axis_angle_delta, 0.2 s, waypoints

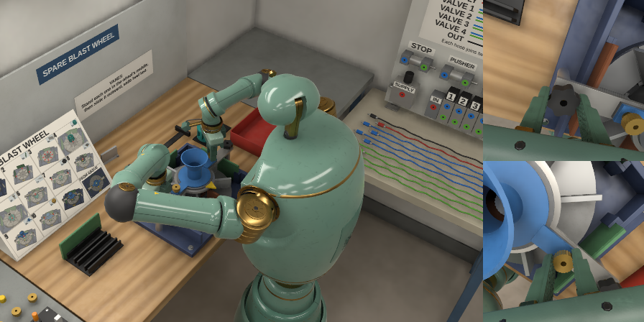R 382 -128 122, -1 -1 -100, 74 -67 0, 23. L 415 152 111, 0 -1 -100, -1 -100 1, 36. Base. Camera -313 1114 1438, 31 -66 -69, -88 -47 5

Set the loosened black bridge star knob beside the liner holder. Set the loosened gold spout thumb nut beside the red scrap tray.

right position: 0.0 -0.1 0.4; rotation: 0.02 0.00 1.00 30.5; gripper: 0.0
left position: 0.1 0.0 0.4; rotation: -0.01 0.01 1.00 29.5; gripper: 0.0
base: 0.0 0.0 0.0
